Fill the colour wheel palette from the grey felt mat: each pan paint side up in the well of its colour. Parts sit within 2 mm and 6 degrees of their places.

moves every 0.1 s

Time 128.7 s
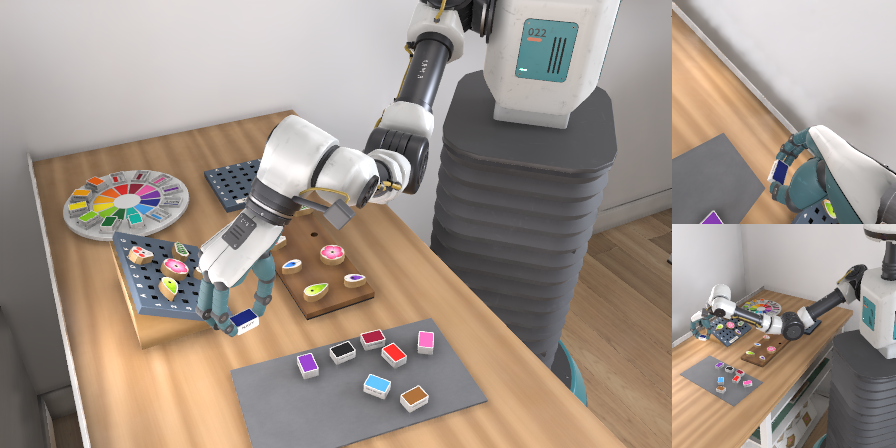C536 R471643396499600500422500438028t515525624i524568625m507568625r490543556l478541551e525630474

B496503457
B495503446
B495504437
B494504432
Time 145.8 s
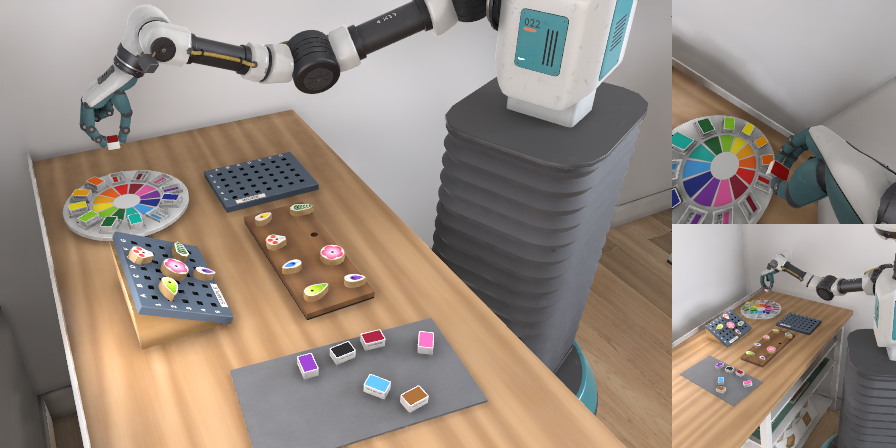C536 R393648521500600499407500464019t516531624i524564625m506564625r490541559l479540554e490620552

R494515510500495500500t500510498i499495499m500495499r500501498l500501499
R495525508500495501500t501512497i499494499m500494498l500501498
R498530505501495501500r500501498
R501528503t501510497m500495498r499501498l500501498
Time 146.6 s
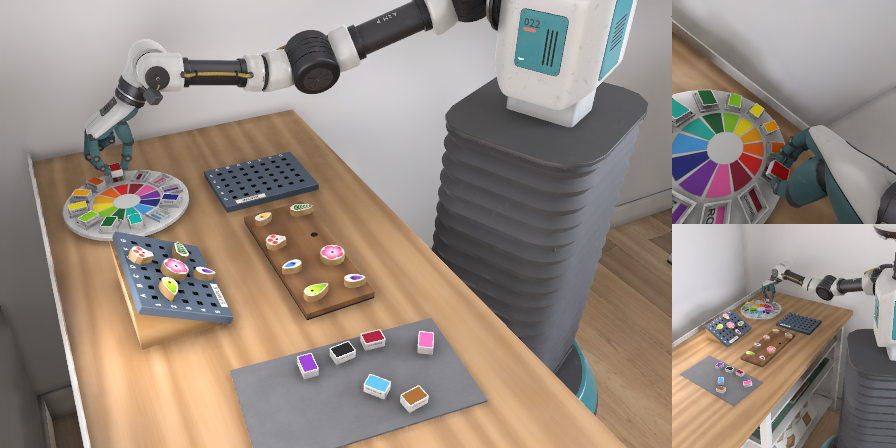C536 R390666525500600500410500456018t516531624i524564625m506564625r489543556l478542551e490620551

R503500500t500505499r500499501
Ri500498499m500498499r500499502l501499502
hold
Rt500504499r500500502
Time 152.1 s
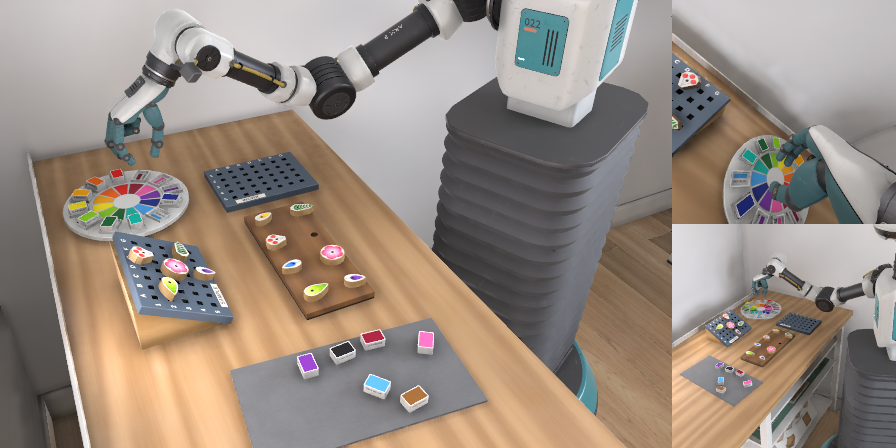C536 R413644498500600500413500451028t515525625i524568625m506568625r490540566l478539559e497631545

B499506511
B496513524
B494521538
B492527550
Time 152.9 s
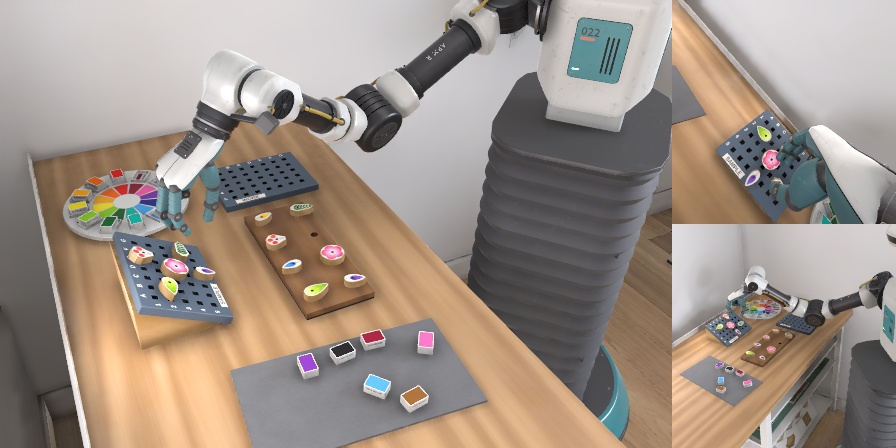C536 R452644442500600500429500430028t515525625i524568625m506569625r490540566l478539559e520631509

B487538572
B488536568
R500498502 B490533563
B492529555
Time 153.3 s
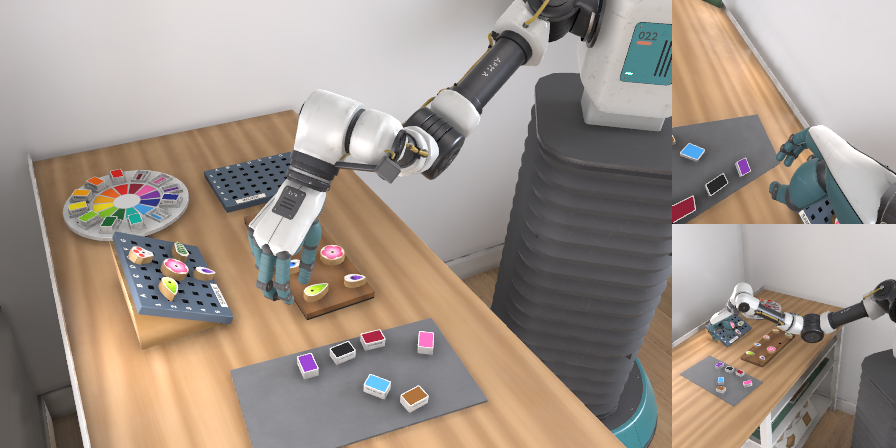C536 R492643407500600500445500416028t515525625i524568625m506569625r490540566l478539559e544631487

B493523544
B495517532
B498510518
hold
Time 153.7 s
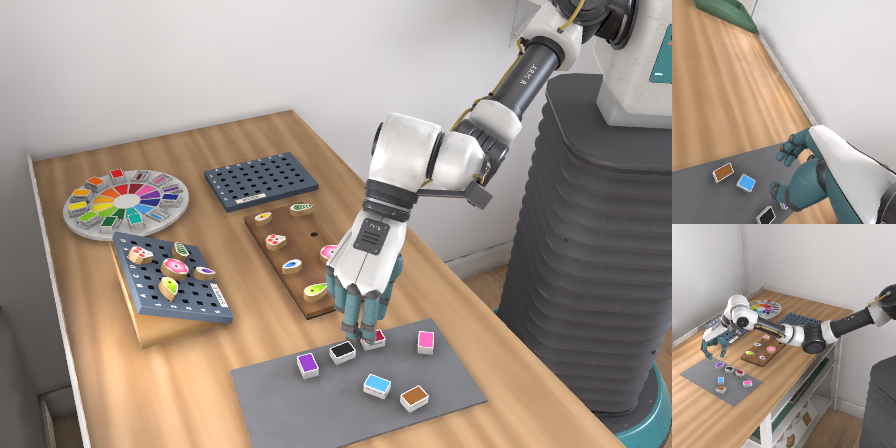C536 R514643392499600500454500411028t515525625i524568625m506568625r490540566l478539559e557631477

hold
hold
hold
hold
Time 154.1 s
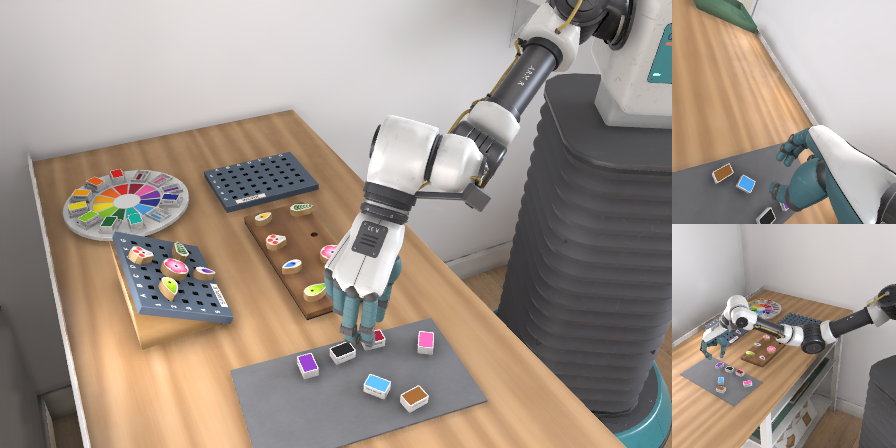C536 R513644392500600500454500411028t515525625i524568625m506568625r490540566l478539559e557631477

hold
hold
hold
hold
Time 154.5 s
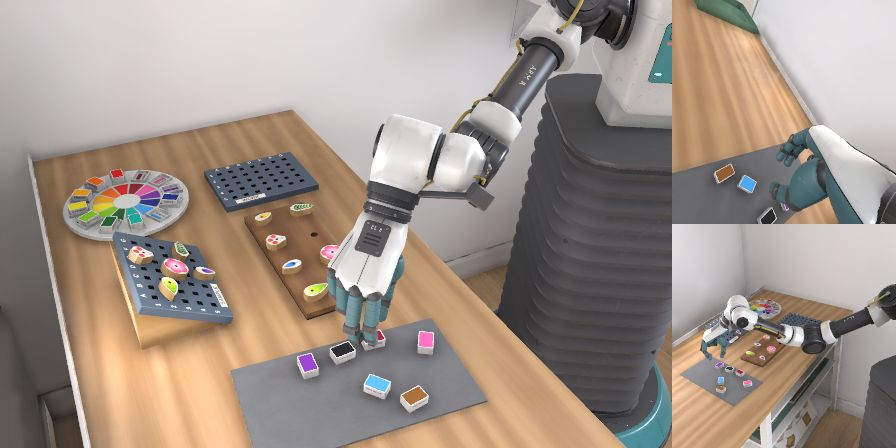C536 R513643392500600500454500411028t515525625i524568625m506568625r490540566l478539559e557631477

hold
R505505502500499500500t500498500i500502500m500502500
R508515502
R508527502500498500500i500502500
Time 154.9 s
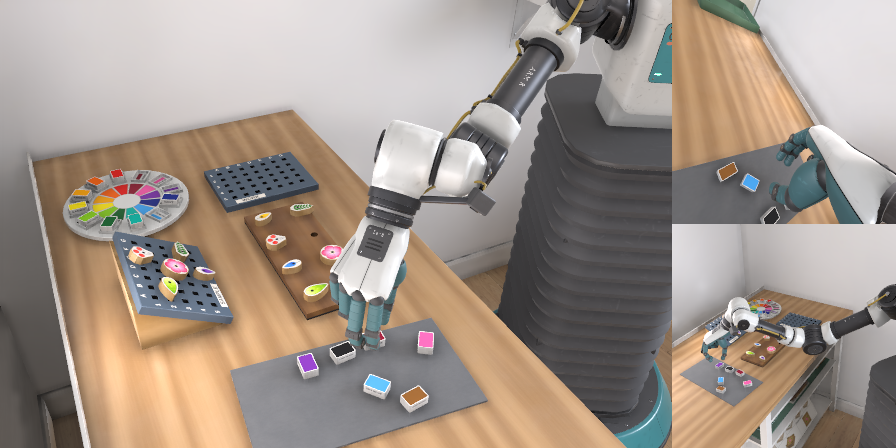C536 R514645392500600500455500411030t515524625i524569625m507569625r490540566l478539559e558633478

R506535502
R504538502
R503535501
R502529501499499500500
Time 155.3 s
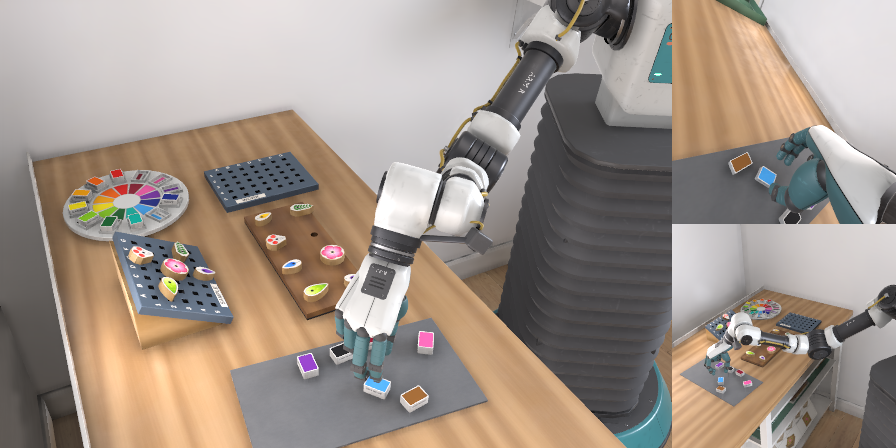C536 R516660393500600500456500410032t515523625i524571625m507570625r490540566l478539559e560639483

R501523501
R501515501500500500500
R501509501
R501504501
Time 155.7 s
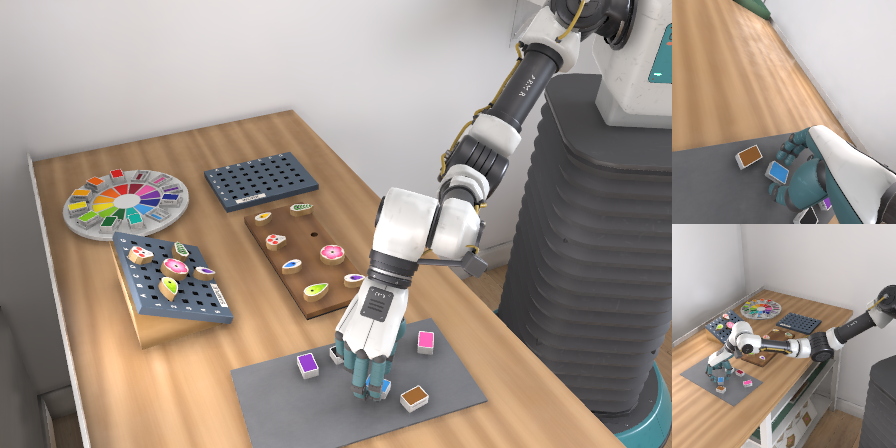C536 R516670393500600500456500410032t515523625i524571625m507570625r490540566l478539559e561642484

R501501501
hold
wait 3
R501498500
hold
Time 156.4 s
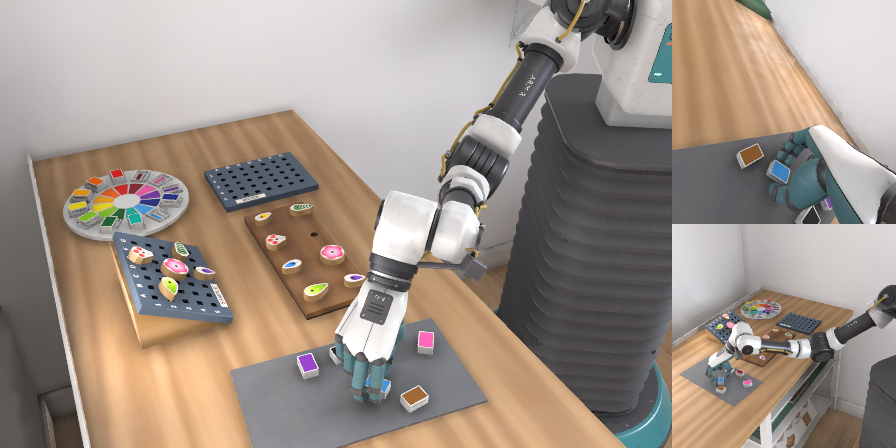C536 R516671393500600500456500410032t515523625i524571625m507570625r490540566l478539559e561642484

R501498500
hold
hold
Rt500506500i500496500m500495500
hold
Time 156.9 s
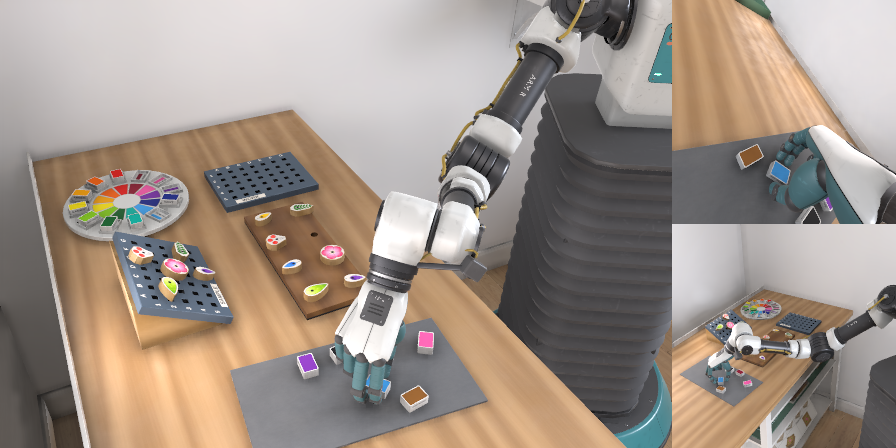C536 R516671392500600500456500410028t515526625i524569625m507568625r490540566l478539559e561642484

Rt500506500i500496500
Rt500504500i500496500m500496500
Rt500501499i499500500m500499500
Rt500506498i500498499m500497499r500500499
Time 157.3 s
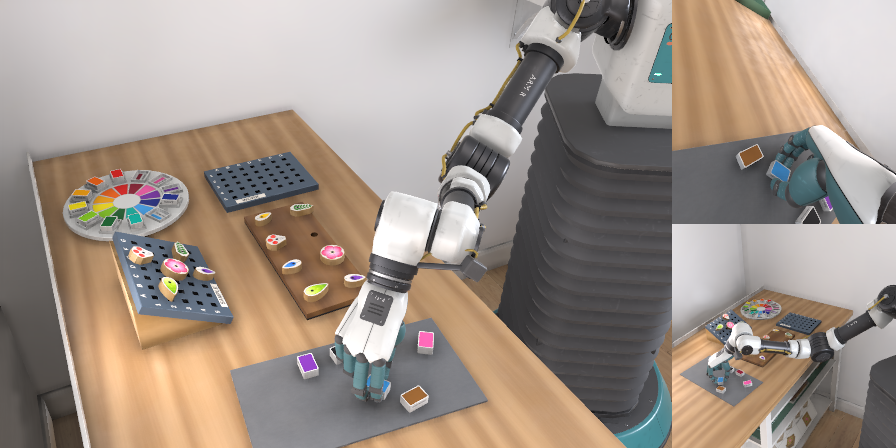C536 R516671392500600500456500410021t515529624i523566625m507565625r490540566l478539559e561642484

Rt501512496i499495499m500495498r500500497l501500498
Rt501516495i499493498m499493497
R501497501i499493498m499492497r500500497l501501497
R501489501i499493498r500500497
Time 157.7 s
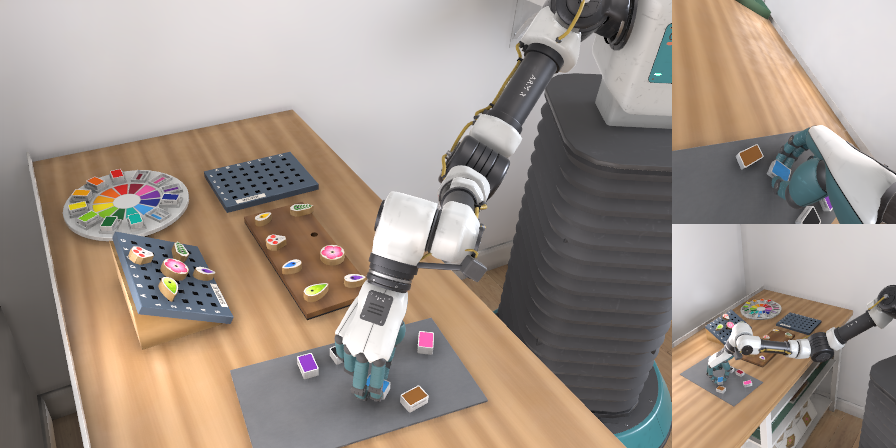C536 R516671392500600500456500410017t515532623i523565625m506564625r490540563l479540557e561642484

R500478501r500500497l500500498
R499465502500499500500r500500497l500500498
R495457504500498500500r500500497l500500498
R485456509500496500500
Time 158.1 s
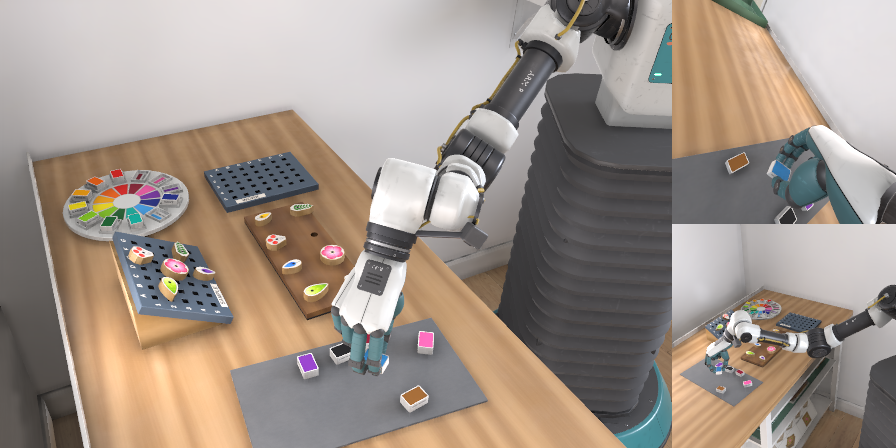C536 R514657393500600500458500409017t515532623i523565625m506564625r490540559l479540554e558638483

R474462514500495500500t501514496r500501498l500501498
R465470519500495500500
R461476521500495500500
R459483522500496500500t501513496r499501498l500501498
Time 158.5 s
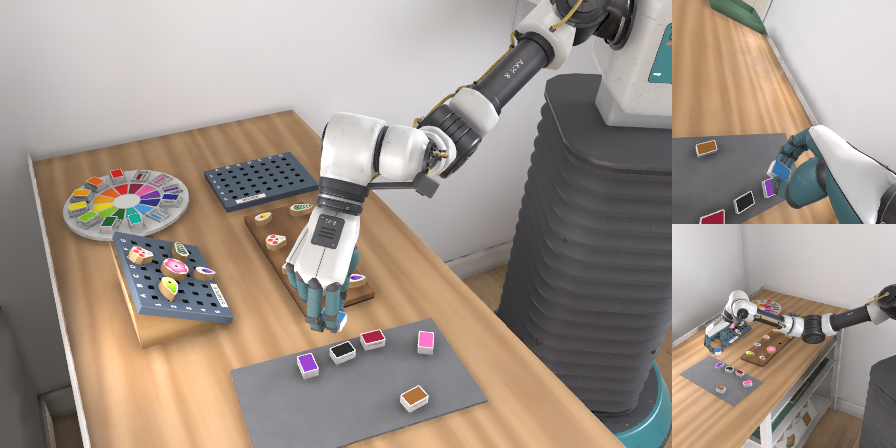C536 R499646401500600500465500406017t515532624i523565625m506564625r490541558l478541552e547628485

R461488521499496500500
R466492518
R472494516500498501500t501512496m500494497r500502499
R481496511
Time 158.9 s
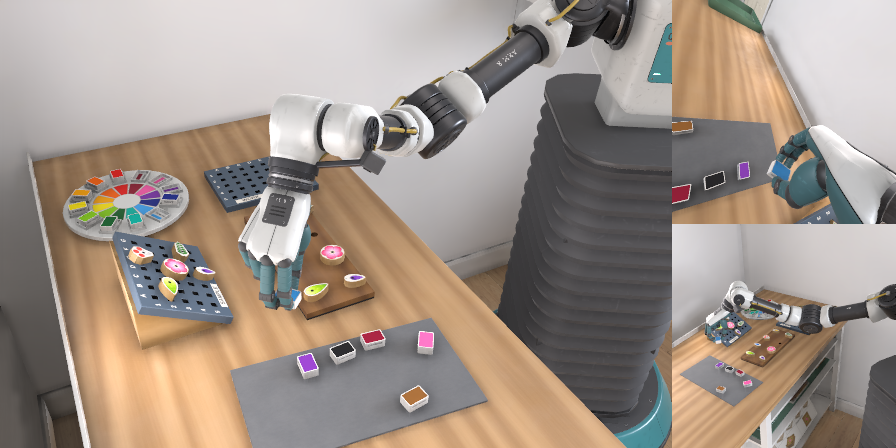C536 R486644407500600500469500405017t515532624i523565625m506564625r490542556l478542551e541620488

R488497508
R495498505500500500500
Rt501514496m500493498
hold
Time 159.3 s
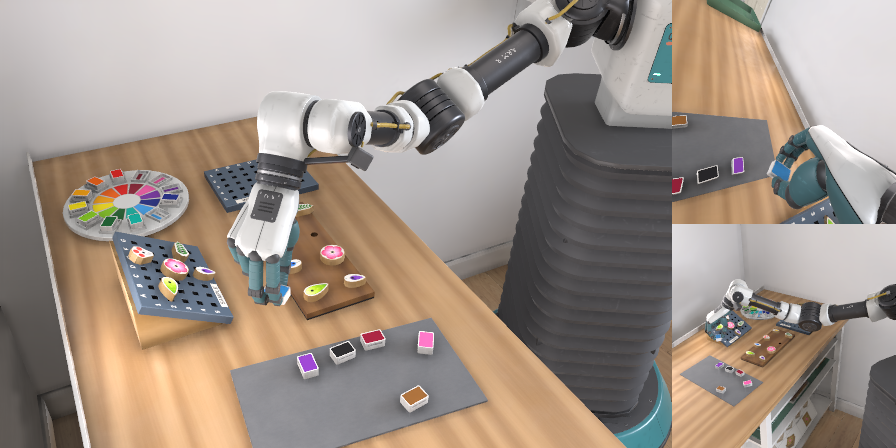C536 R482643408500600500469500405017t515532624i523565625m506564625r490543555l478542550e540618488

hold
B500498496
B501494485
Rt500512496 B503487469
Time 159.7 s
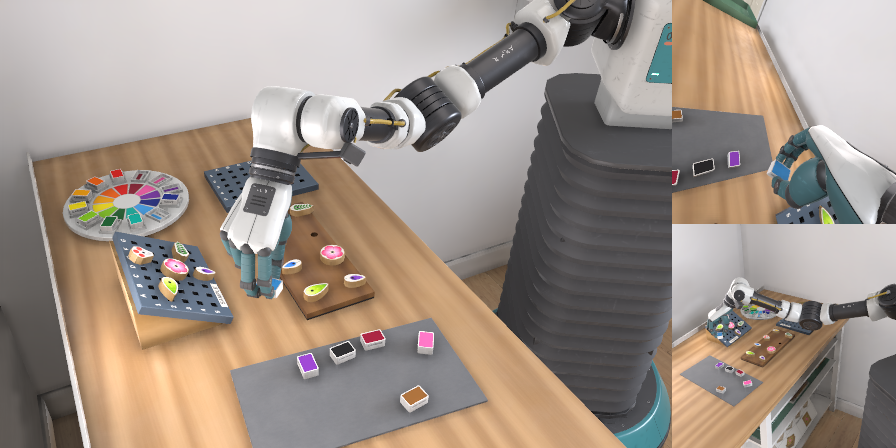C536 R477643413499600500466500406017t515532624i523565625m507564625r490543555l478542550e538618490

B504480455
B504475443
B504472435
B504471432
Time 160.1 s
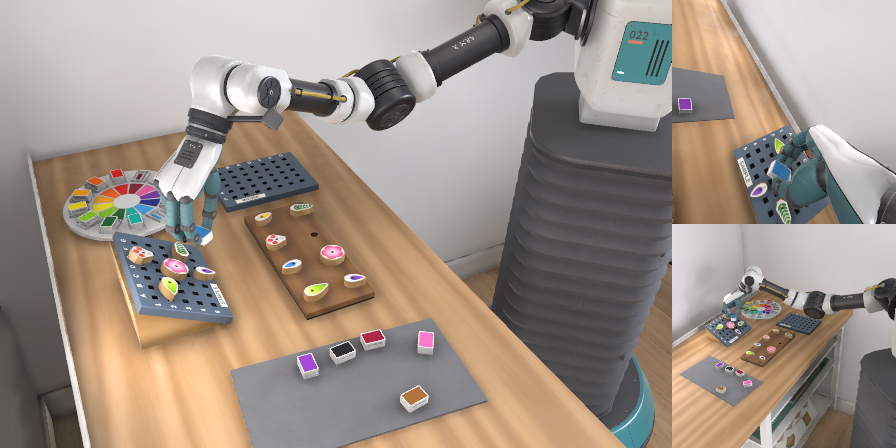C536 R446644447500600500450500414017t515532624i523564625m507564625r490543555l478542550e522618509

B504471433
B504474440
B503478449
B502483461
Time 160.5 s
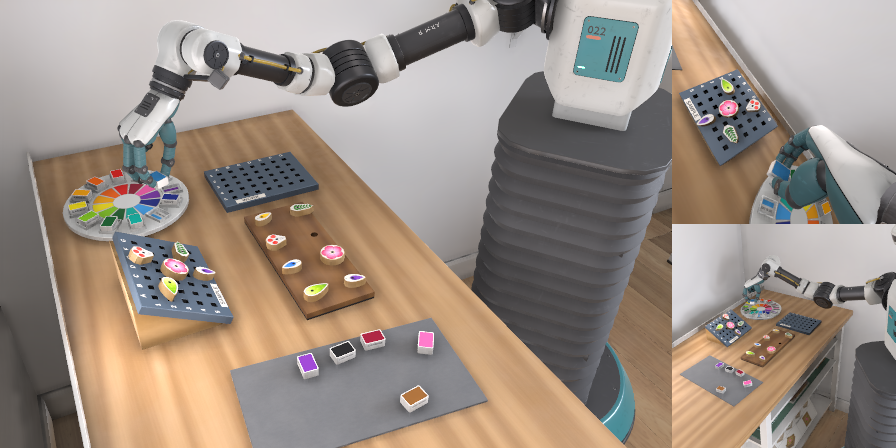C536 R423644483500600500435500424017t515532624i523564625m507564625r490543555l478542550e508618533

Rt501512497 B502490476
hold
hold
hold
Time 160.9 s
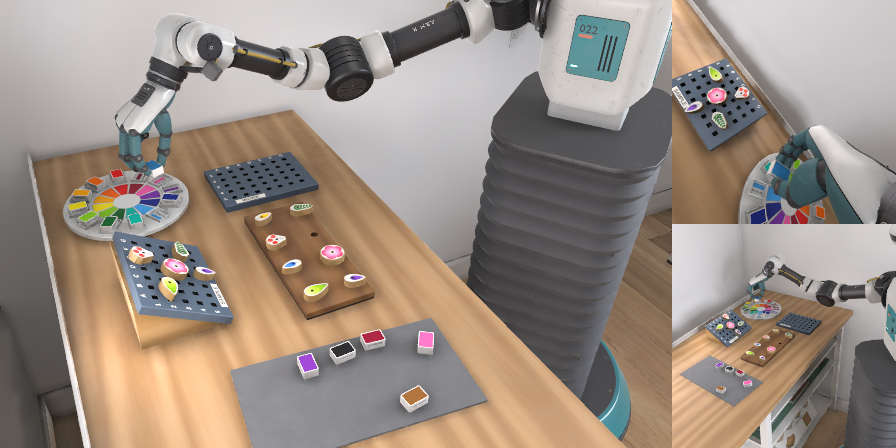C536 R421643489500600500433500425017t515531624i523564625m507564625r490543555l478542550e506619539

Rt501511497i500495499m499494498
hold
R500499502t501510497m500495498
hold
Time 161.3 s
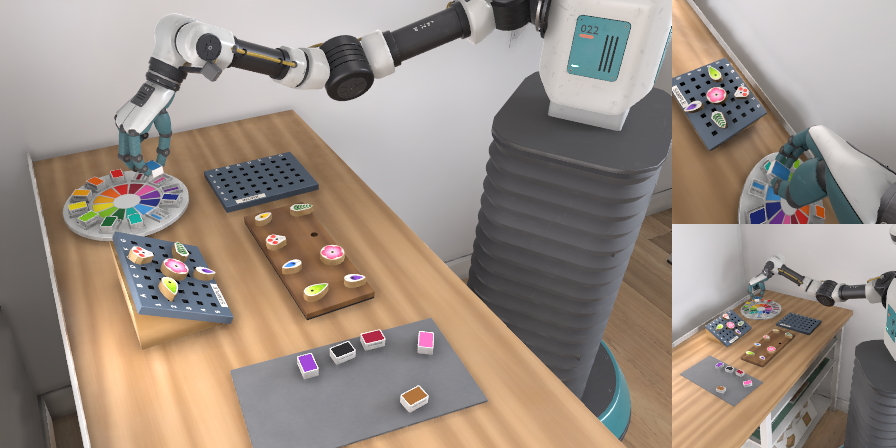C536 R420644489500600500433500425018t515531624i524564625m506564625r490543555l478542550e506618539

Rt501509498i499496499
hold
hold
R499504505500496500500m499496498
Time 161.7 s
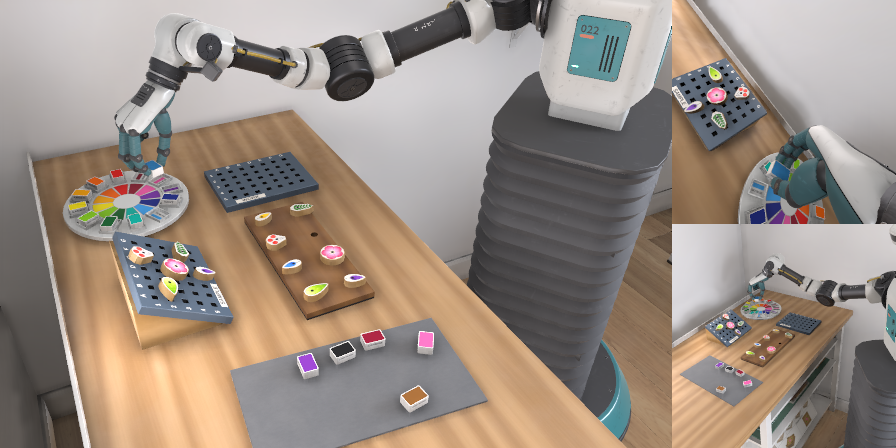C536 R421644489500600500434500425018t515531624i523564625m507564625r490543555l478542550e506618539

R496513509500492500500t501508498
R495526510500490500500
R498537507500490500500m500496499
R500539503500493500500
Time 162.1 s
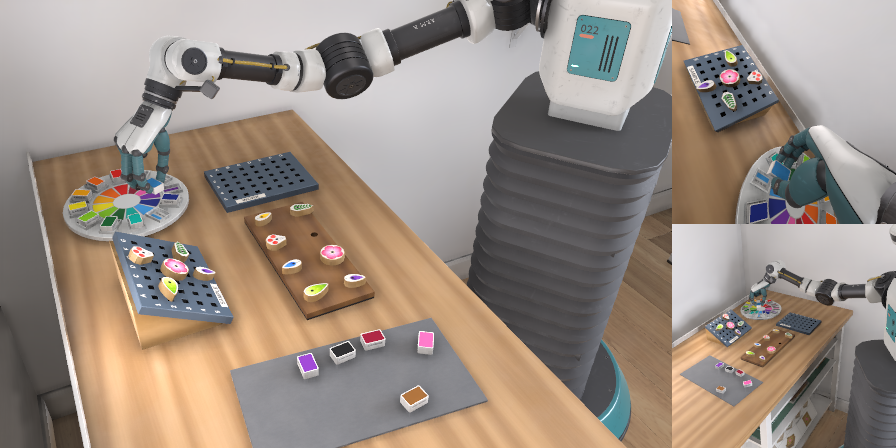C536 R418657492501600500445501417018t515531624i523564625m506564625r490543555l478542550e505617538

R501531501500497501500
R502521501
R503514501
R503507501
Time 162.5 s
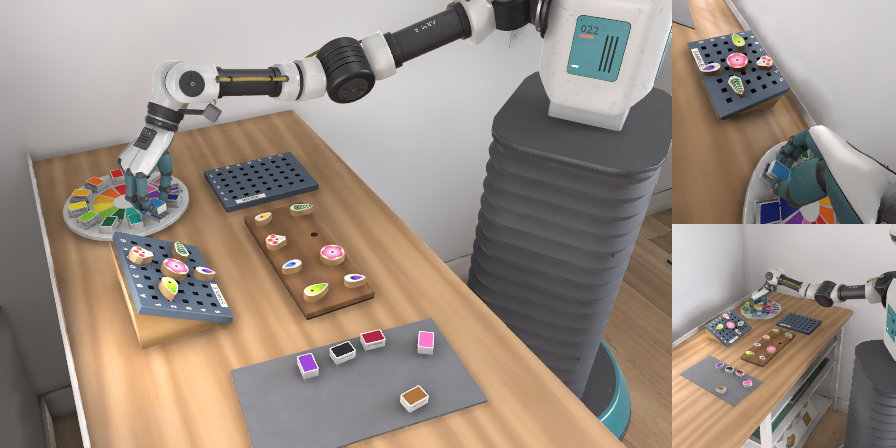C536 R418666492500600500446500416018t515531624i523564625m506564625r490543555l478542550e506618536

Rt501507498
hold
R503498501i500497499
hold
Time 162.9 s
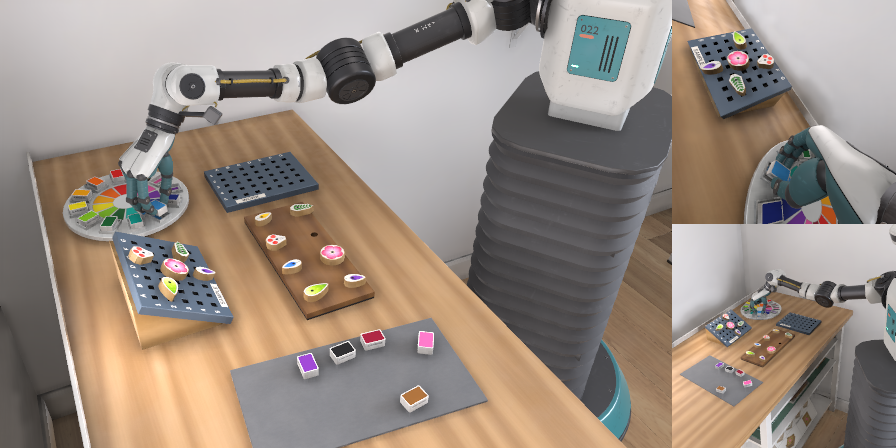C536 R418667492500600500446500416018t515531624i523564625m506564625r490543555l478542550e506619536

Rt500509498i500495499m500495499
hold
Rt500510497m500495498
Rt501509498
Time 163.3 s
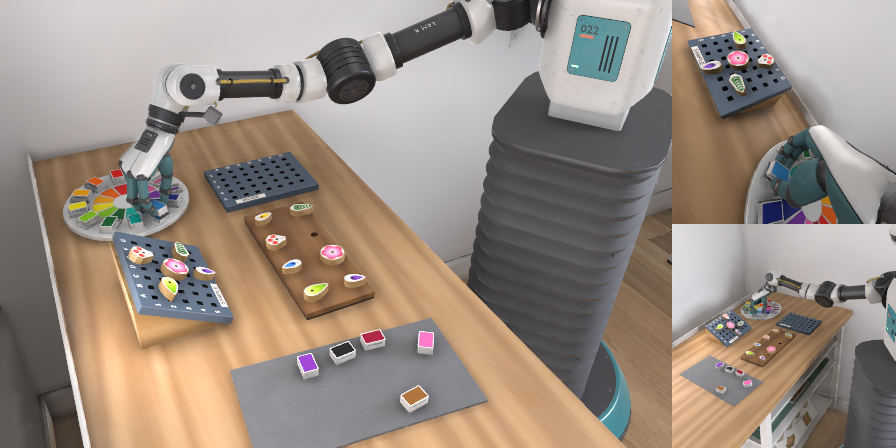C536 R418667492500600500446500416018t515531624i524564625m506563625r490543555l478542550e506619536

Rt501508498i499496499m500496498
Rt501507499i499497499
R504497501m500497499r500500501l500500501
Rt500507498
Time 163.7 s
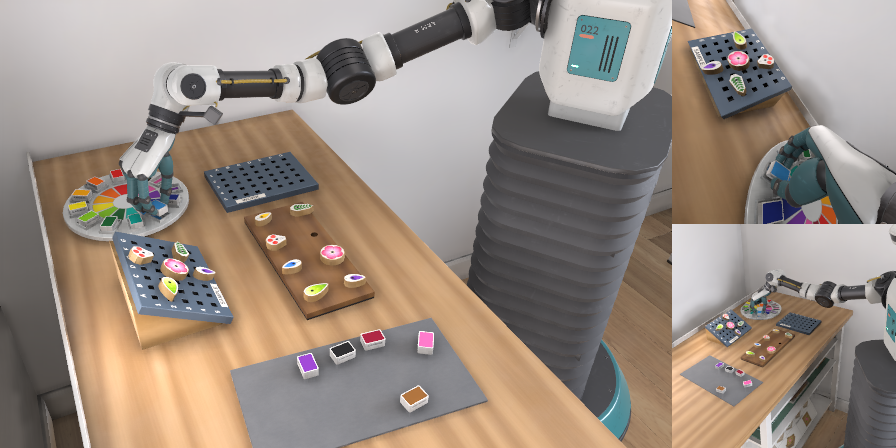C536 R418667493500600500446500416018t515530625i523564625m507563625r490543556l478542551e506619537

Rt500506498
Rt500505498i500498499m500498499r500499501l501499501
Rt500505499r500499502
Rt501508498i500497499m500497499l501499501
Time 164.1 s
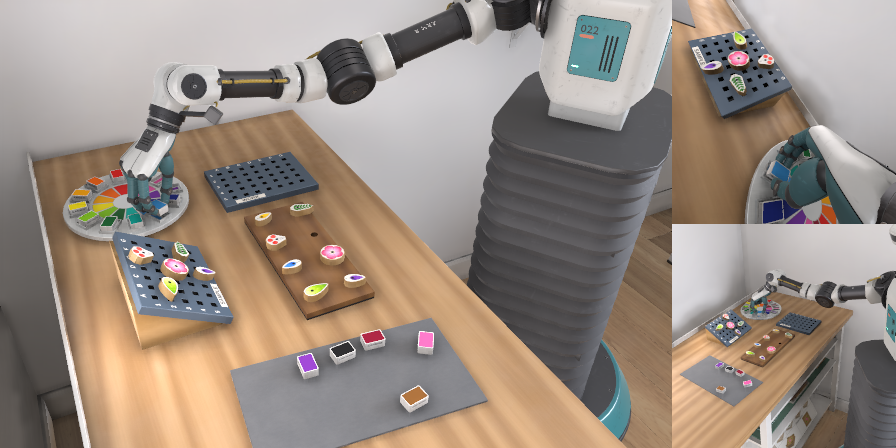C536 R418667493500600500446500416019t515530624i523564625m507564625r490542558l478541552e506619537

R502498500499499500500t501511497i500496499m499495498r499500500
R501500500499498500500t501512497i499495499r500501499l500501499
R501501501500498500500t501511497r500501498
R502502501
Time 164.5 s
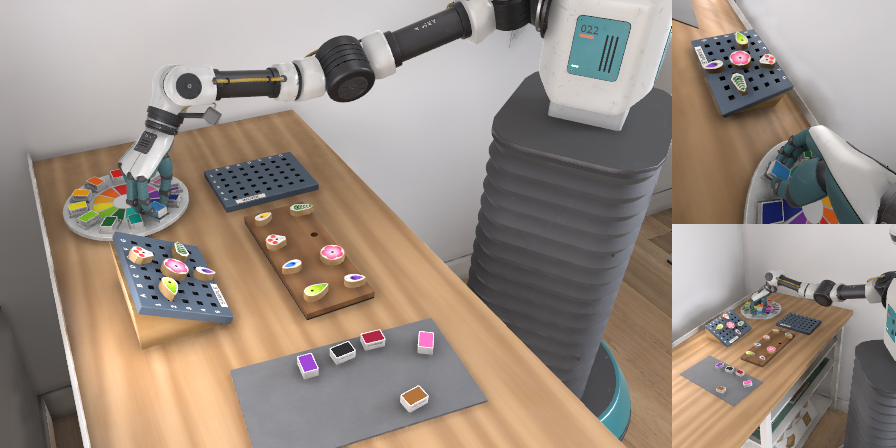C536 R418668492500600500448500415018t515531624i523564625m506564625r490543557l478542551e506617535

R503501501t501510497
R503500501
R503499501
Rt500509498
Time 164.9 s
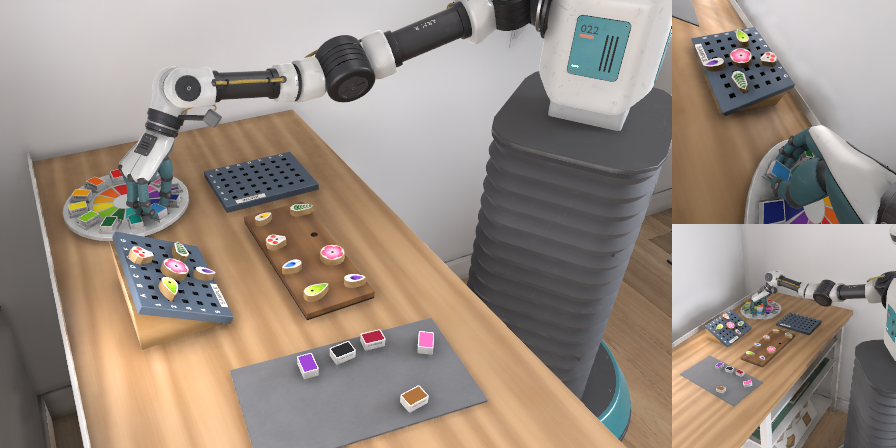C536 R418669493500600500448500415018t515531624i523564625m506563625r490543556l478542551e506617534

hold
hold
Rt500505499i500498500m500498500
Rt500501500i500501500m500501500
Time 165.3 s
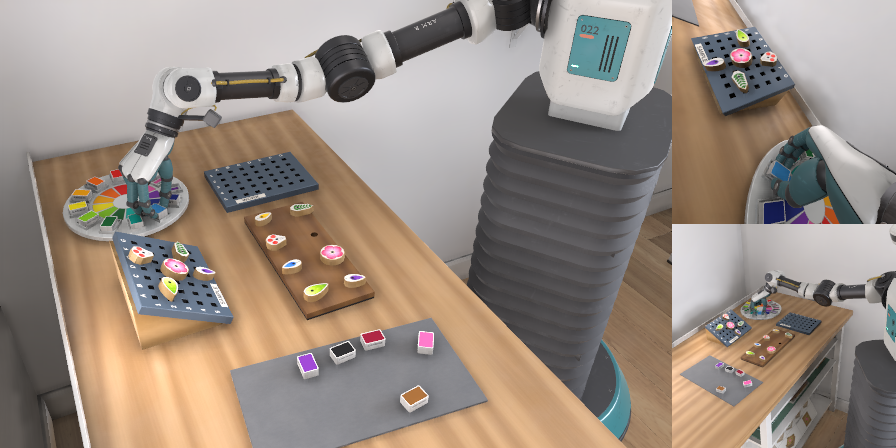C536 R418669492500600500448500415019t515530625i523564625m506563625r490543556l478542551e506617534

Rt500498500i500503500m500502500
Rt500496500i500504500m500504500
hold
Ri500501500r500500501l500500501
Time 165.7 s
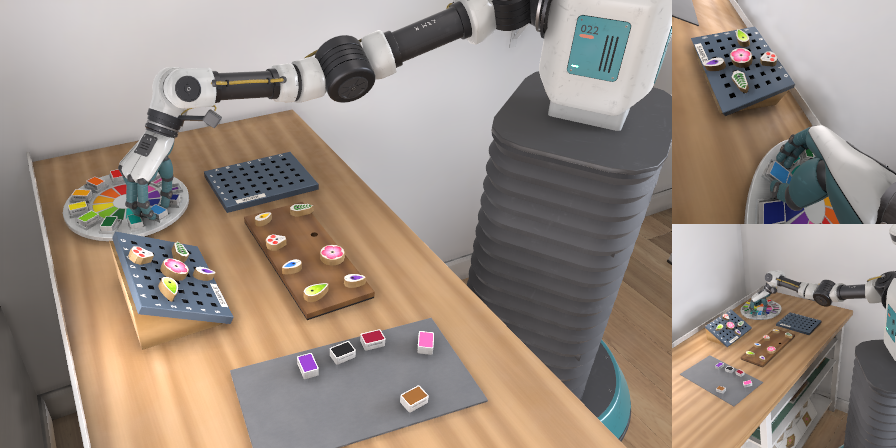C536 R418669492500600500448500415026t515526625i523568625m506567625r490543556l478542551e506617534

Rr500499502
Rt500499500m500501500
R503491501l500499501
R503480501
R508470497500497500500i500501500r500500502l500500501
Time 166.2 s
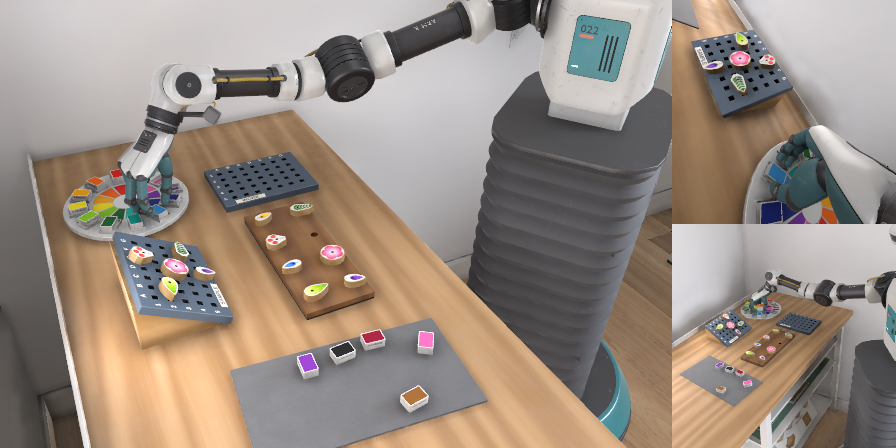C536 R418667492500600500448500415027t515526625i523568625m506568625r490542558l478541553e506617535

R517464490500493500500m500501500r500500503l500500503
R527466480500489500500r500500504l501498505
R537475471500488500500r500500503l501499503
R544484466500488500500i501500500
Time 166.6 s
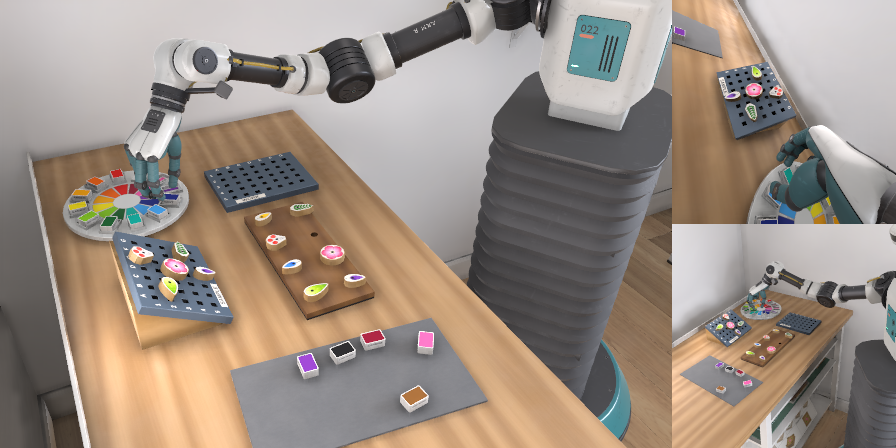C536 R427653485499600500460500408028t515525625i523568625m506569625r490542562l478540557e507621540

R546489464500489500500r500500502l500500502
R545491464499490499500
R545493464499491499500
R545494464500491499500r500499501
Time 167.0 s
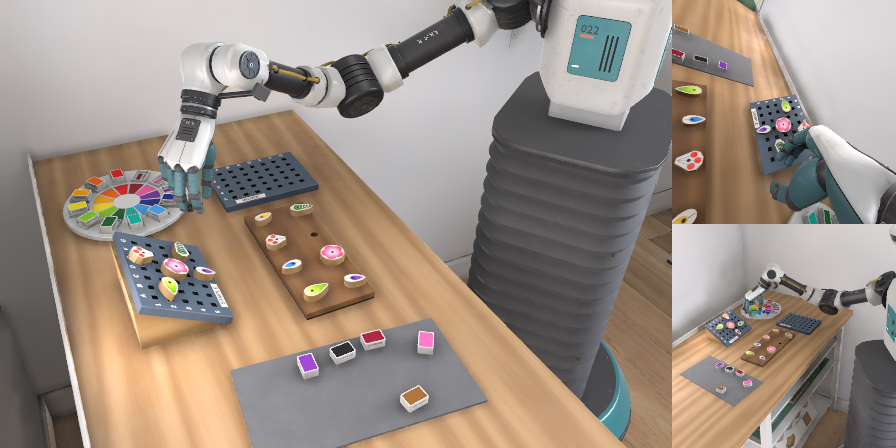C536 R446650470499600500474500403028t515525625i524568625m506569625r490542564l478540559e511629538

R545495464500491500500l501500501
R545496464500491500500r500499501
R545498464500491500500r500499501
R545498464500491500500
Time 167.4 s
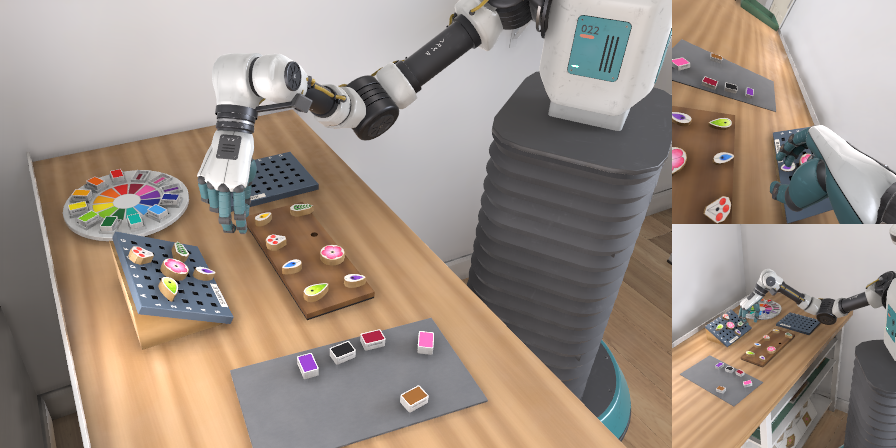C536 R465649455499600500487500401028t515525625i524568625m506569625r490541565l479540559e518636528

R544498464500491500500
R544500464500491499500
R544501464500491499500
R545502464500490500500
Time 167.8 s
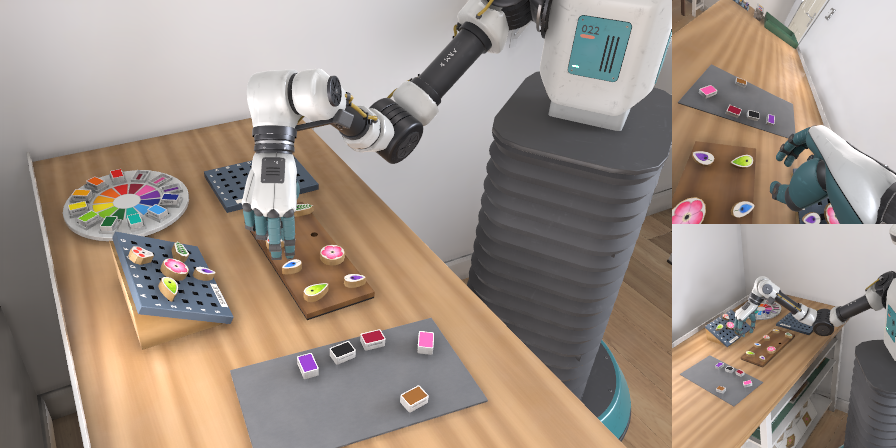C536 R484650440500600500500500400028t515525625i524568625m506569625r490540566l479540560e529640514

R545503465500490500500
R545506465500490500500
R544507465500490500500
R542510466500489500500
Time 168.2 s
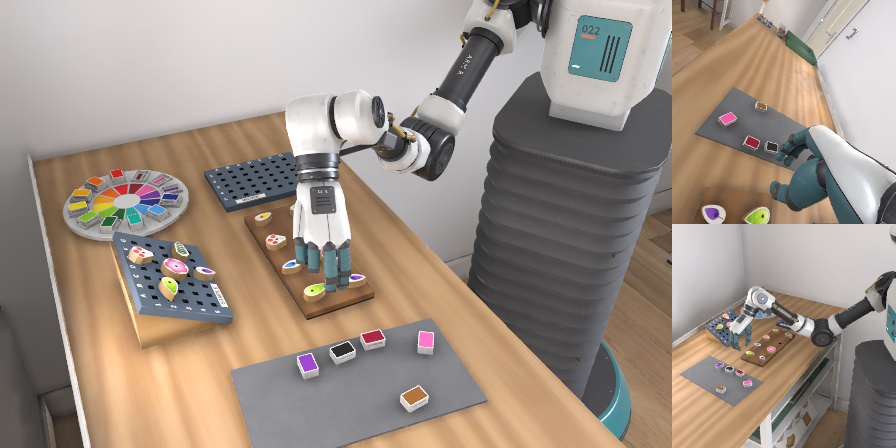C536 R503653425500600500515500401028t515525625i524568625m506569625r490540566l479540560e542641501

R539514468500488500500
R530520476499490500500
R517524487499492500500
R508524496500495500500
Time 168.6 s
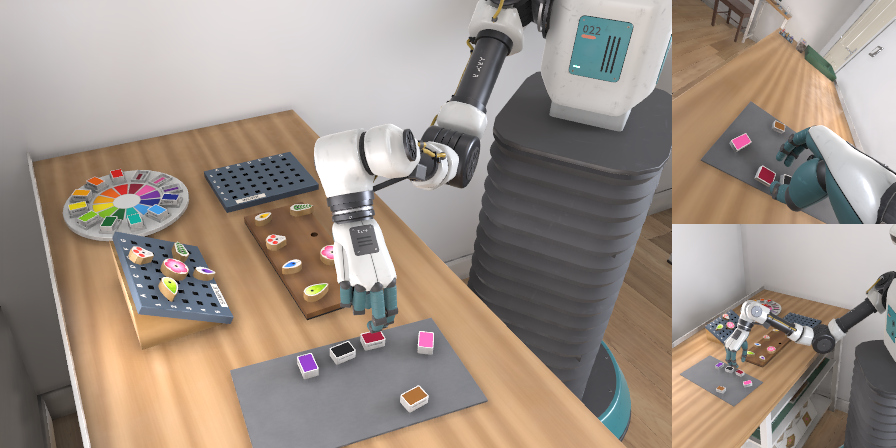C536 R515661415500600500530500404028t515525625i524568625m506569625r490540566l479540560e551641495

R503518499
R502511500
R501504500
R501500500
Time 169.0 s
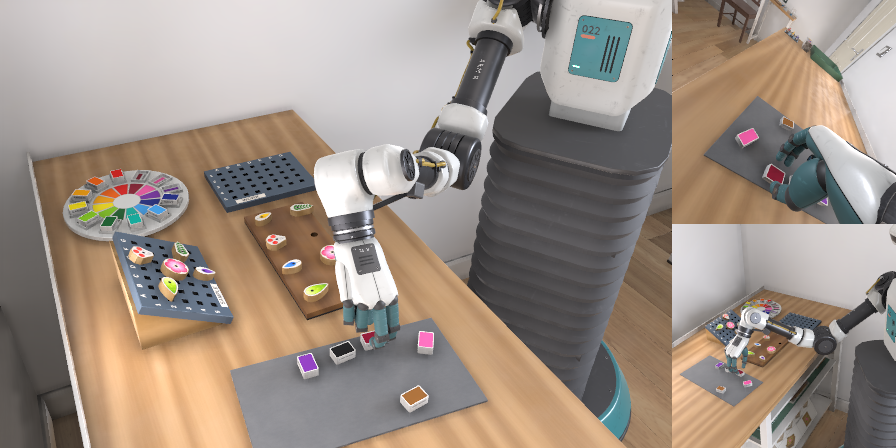C536 R516667414500600500531500405028t515525625i524568625m506569625r490540566l479540560e552642495

hold
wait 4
R500499500
hold
hold
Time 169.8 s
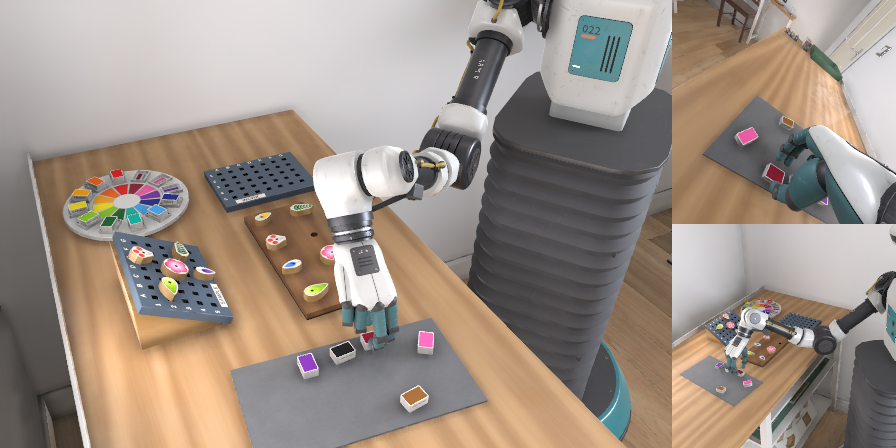C536 R515668414500600500531500405028t515525625i524568625m506569625r490540566l479540560e552642495

R501498501
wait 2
R501499501
R501500502
R501503502
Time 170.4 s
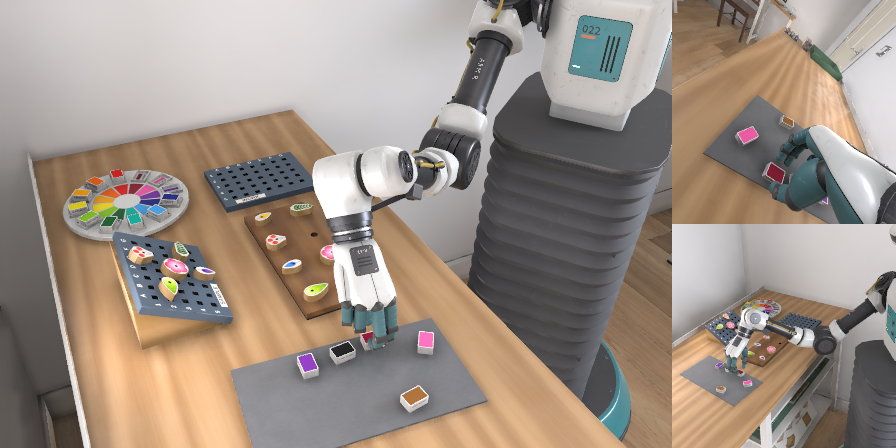C536 R515668415500600500531500405028t515525625i524568625m506569625r490540566l479540560e552643496

R501506501
R501507500
R501505500
R501502501
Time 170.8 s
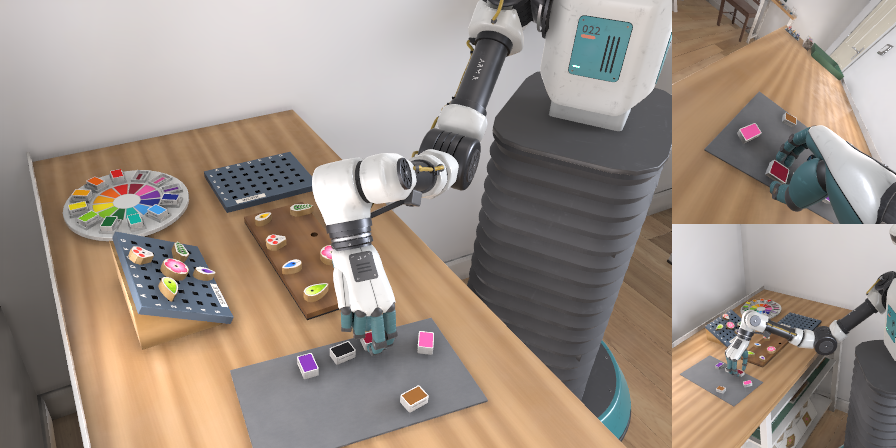C536 R515671415500600500531500405028t515525625i524568625m506569625r490540566l479540560e552643496

R502500501
hold
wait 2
Rt500506500i500496500m500496500
hold
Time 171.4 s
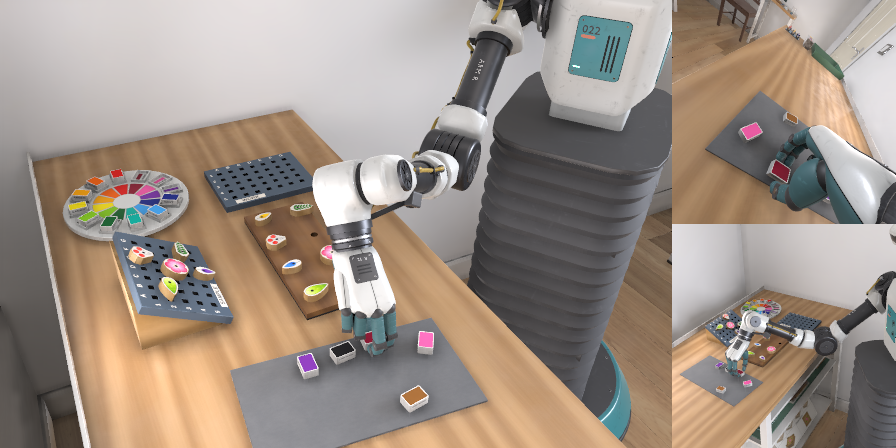C536 R515671415500600500531500405028t515525625i524568625m506569625r490540566l479540560e552644497

Rt500505500i500495500m500496500
Rt500502499i500499500m500499500
Rt501507498i499497499m500497499r500500499l500500499
Rt501513496i499495498m500495498r500500497l500500497
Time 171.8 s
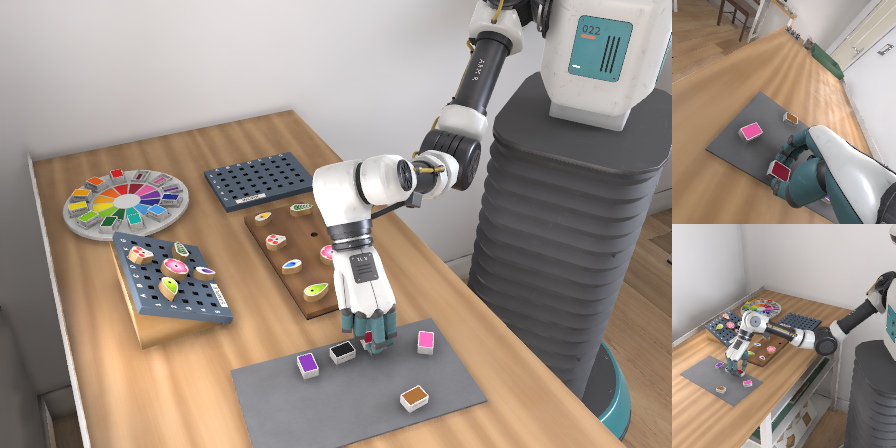C536 R515671415500600500531500405020t515530624i524565625m506565625r490540566l479540559e552644497

R501492500
R501481500t501513497i499494499m500494498r500500497
R499471502499503501500r500500497l501501498
R496468506500508501500t501513496i499493498l501501498
